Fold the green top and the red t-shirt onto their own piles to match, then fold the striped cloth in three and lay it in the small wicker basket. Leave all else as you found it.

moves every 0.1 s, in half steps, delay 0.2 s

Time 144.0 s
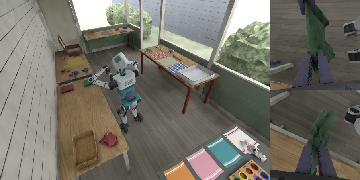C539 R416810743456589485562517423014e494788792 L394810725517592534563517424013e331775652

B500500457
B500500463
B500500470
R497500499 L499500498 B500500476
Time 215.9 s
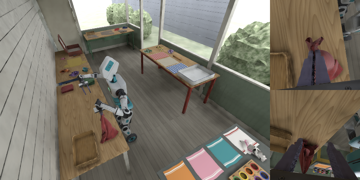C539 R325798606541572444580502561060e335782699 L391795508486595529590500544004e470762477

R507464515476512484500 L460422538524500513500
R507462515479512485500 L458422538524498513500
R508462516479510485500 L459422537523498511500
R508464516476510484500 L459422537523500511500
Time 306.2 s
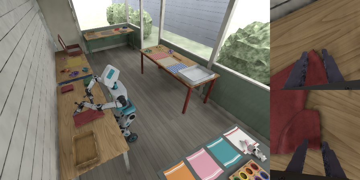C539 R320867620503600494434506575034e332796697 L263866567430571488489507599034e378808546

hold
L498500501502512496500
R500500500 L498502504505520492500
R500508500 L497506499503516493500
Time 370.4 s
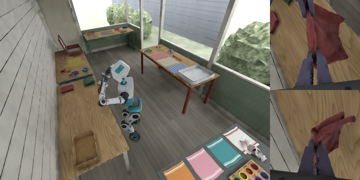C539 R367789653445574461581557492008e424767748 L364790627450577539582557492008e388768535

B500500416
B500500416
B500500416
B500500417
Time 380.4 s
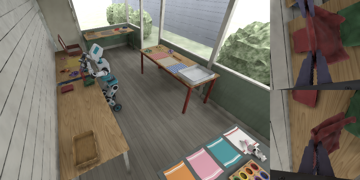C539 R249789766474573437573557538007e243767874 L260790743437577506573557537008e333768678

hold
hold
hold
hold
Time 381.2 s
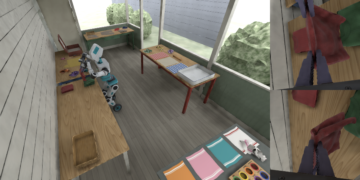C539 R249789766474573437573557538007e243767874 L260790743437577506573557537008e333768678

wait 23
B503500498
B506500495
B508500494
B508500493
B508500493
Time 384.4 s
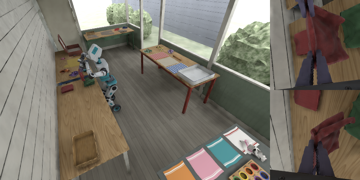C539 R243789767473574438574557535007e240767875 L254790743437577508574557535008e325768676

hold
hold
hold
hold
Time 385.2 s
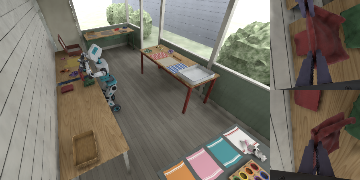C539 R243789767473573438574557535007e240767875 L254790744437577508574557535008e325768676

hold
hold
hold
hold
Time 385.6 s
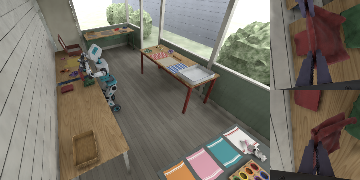C539 R243789767473573438574557535007e240767875 L254790744437577508574557535008e325768676

hold
hold
hold
hold
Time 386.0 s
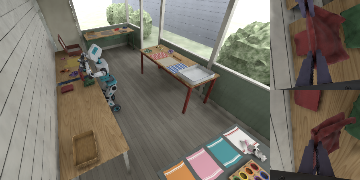C539 R243789767473573438574557535007e240767875 L254790744437577508574557535008e325768676

R494500499 L496500498
R473504491498500504500 L473504491498500504500
R450508484497500507500 L447508483495500508500
R435510481496500509500 L436508480496498509500
R434508480495498510500 L435506479497498511500
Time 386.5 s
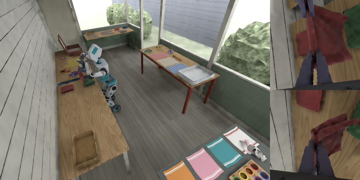C539 R239790765471572437573559535007e240768875 L250790742436576507573559534008e324769676

R436506480495500510500 L438508479496500509500
R436508480495500510500 L438508479495500510500
R436508480496500512500 L437508478495498510500
R436508480497500511500 L435506479496498512500
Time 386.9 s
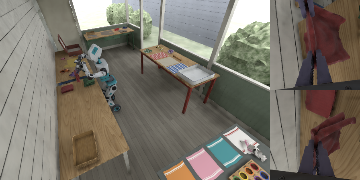C539 R225792761467568435569565533007e238773874 L236792738431572504569564533008e321773677

R438508479496500509500e496510493 L438506479497500511500e487508506
R436506480495500510500e496510498 L438506479496500509500
R437506482495500510500 L438506479495498510500
R436508480495500510500 L438508479496498512500
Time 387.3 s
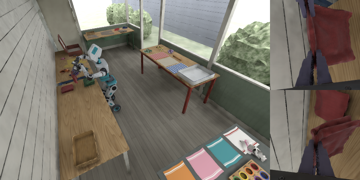C539 R211793757462564433564570531007e236776873 L222794733426567502564570531008e317775678

R436508480495500510500 L437508478496500512500
R436508480495500510500 L437506478495500510500
R436506480495500510500 L438506479495498510500
R437506482495500510500 L438506479496498512500
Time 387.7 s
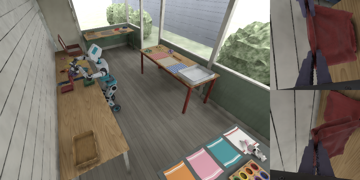C539 R195795752458558430558577528007e234780870 L207796728421561499558576528008e312779681

R437508482496500509500 L437508478497500511500
R438508479496500509500 L437506478496500509500
R441512477496500509500 L443512476496498509500
R446516477496500509500 L448516476496498509500
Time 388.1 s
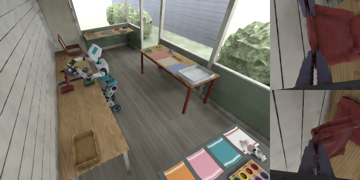C539 R183797748455554429553580527007e233783866 L194797724417556498553580526008e309782683

R448520476495502508500e494510475 L448518473495500508500e487510513
R448520473495502508500 L447518471495500508500
R447518474495500508500 L448516473496500509500
R448518476495500508500 L448520473498500508500
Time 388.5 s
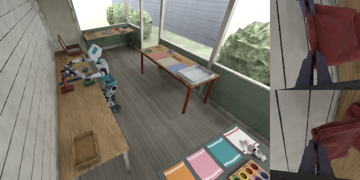C539 R170801742451548427548584524007e231786858 L181801718414551495548584523008e304785687

R448518476495500508500 L448520473497500507500
R448520476497500507500 L448518473497498507500
R447518474498502508500 L448518473498498508500
R447518474496502509500 L448518473496500509500
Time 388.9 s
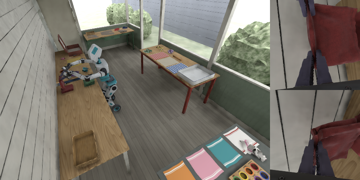C539 R158806736450544426544587522007e230790850 L170806713412546494544587522008e299789692

R448518473495500508500 L448516473495500508500
R448520476497500507500 L448518473497500507500
R448518476497502507500 L447518474498500508500
R450516476495502508500 L450516476498498508500
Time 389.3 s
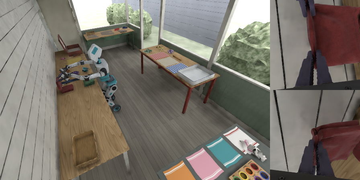C539 R148809731448540425540589520007e230793841 L160810708410542494540589519008e295792698

R468510487 L469510484
hold
R498498501 L499496498499500503500
hold
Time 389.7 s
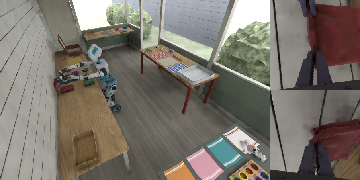C539 R140812727446537424537591518007e233796828 L151813704408539493537591519008e288794710

hold
R498500501501500502500
hold
hold
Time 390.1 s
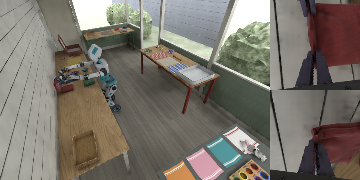C539 R140813727446537424537591518007e233796828 L151813704408538493536591518008e288794710

L500498500
hold
hold
hold
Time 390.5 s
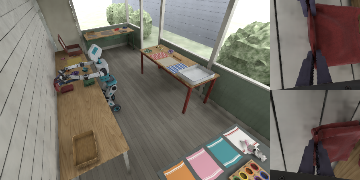C539 R140813727446537424536591518007e233796828 L151812704408538493536591519008e288794710

hold
hold
hold
hold
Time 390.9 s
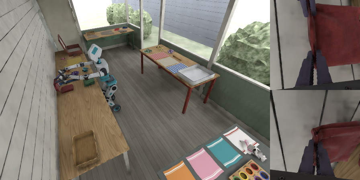C539 R140812727446537424536591518007e233796828 L151812704408538493536591519008e288794710

hold
hold
hold
hold
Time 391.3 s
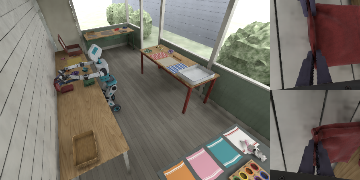C539 R140812727446537424536591518007e233796828 L151812704408538493536591519008e288794710

hold
hold
hold
hold
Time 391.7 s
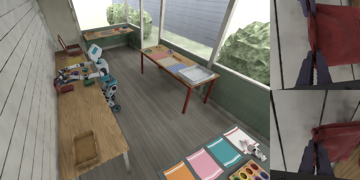C539 R140812727446537424536591518007e233796828 L151812704408538493536591519008e288794710

hold
hold
hold
hold
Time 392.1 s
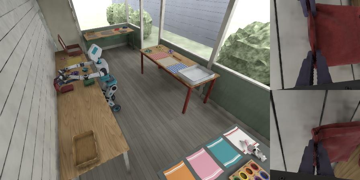C539 R140813727446537424536591518007e233796828 L151812704408538493536591519008e288794710

hold
hold
hold
hold
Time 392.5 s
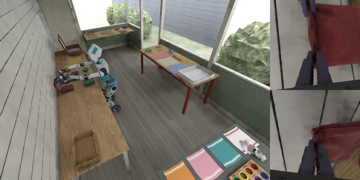C539 R140812727446537424536591518007e233796828 L151812704408538493536591519008e288794710

hold
hold
R497514499 L499514498
R496530500 L496530498
R494538499 L494538499
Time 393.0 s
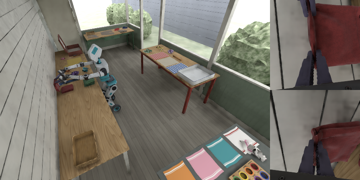C539 R140812727446537424536591518007e233796828 L151812704408538493536591519008e288794710

R496536500 L494536499
R497534499 L496534498
R498532501 L500532500
R511522507502500499500 L513522506501500497500
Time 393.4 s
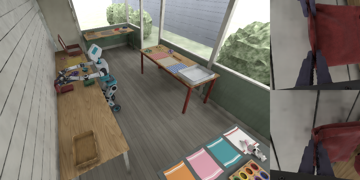C539 R139820727446537424536591518007e233800827 L150820703408538493536591519008e288798711

R528506515502500496500 L527508514501500494500e524496450
R539500521501500494500 L538500519501500494500e528490443
R539502521501500494500 L540502520502500496500
R538504519503500493500 L539504518504500495500
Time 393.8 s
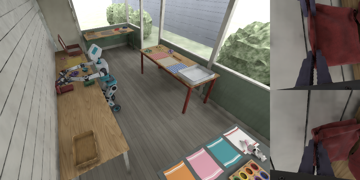C539 R143824729447538425538590519007e231802836 L154824706409540493539590519008e291799704

R538504519503500493500 L537504517503500493500
R535506519504500495500 L534504517503500493500
R532512518503500493500 L532510518503500493500
R531514516505500492500 L531516516503500493500
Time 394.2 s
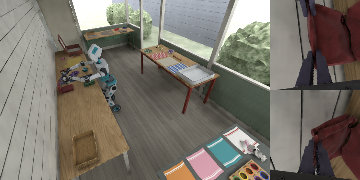C539 R151825733448542426542588521007e230800845 L162825710410544494542588521008e296799696

R529514517505500492500 L530514514503500493500
R528512515503500493500 L530514514505500492500
R528514515503500493500 L530514514504500491500
R531516516505498492500 L531514516504500491500
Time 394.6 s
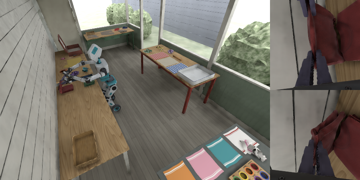C539 R158828737450547427547585523007e230799851 L169828713413549495546586523008e299800692

R531516516505498492500 L531514516503500493500
R531520516503500493500 L531522516503500493500e510498487
R531528516503500493500e501498521 L528530515503500493500
R529532517503500493500e503498524 L530532514503500493500
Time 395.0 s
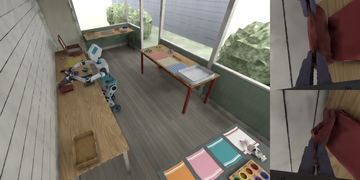C539 R164831740453551428551582525007e230799855 L175831716415553496551582525008e301800689

R530530514504500495500e504504521 L531532516504500495500
R531532516504500495500 L531532516503500493500
R528530515503500493500 L527530514503500493500
R518520510 L518518510
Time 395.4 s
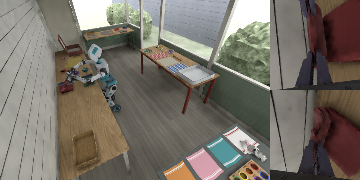C539 R170837743455554429554580527007e231800860 L182837720418557497554580527008e304802687

hold
hold
hold
hold
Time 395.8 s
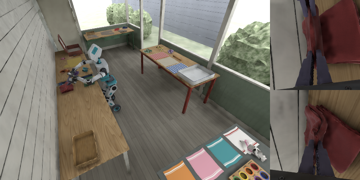C539 R174841745456556430556578528007e231801863 L186841722419559498556578528008e305803685

hold
R508510505502500499500 L507510503501500497500
R514520508502500496500 L516520507
R518524510 L520524509502500496500
R520522509502500496500 L520522509504500495500
R520524509502500496500 L520522509503500493500
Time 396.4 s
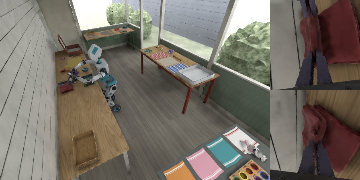C539 R176843746457557430557577528007e232802863 L187843722420560498557577528008e306804685

R518522510501500494500 L520524509
R517524508501500494500 L516524507502500496500
R516524507502500496500 L516524507502500496500
R514524508 L515524505502500496500
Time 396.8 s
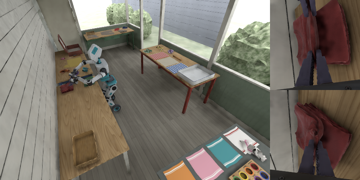C539 R180848748459559431559575529007e232804866 L191848724422562499559575530008e307806684

R514524508502500496500 L516524507
R516524507 L516524507501500497500
R513524506502500496500 L515522505501500494500
R508514505 L509514504
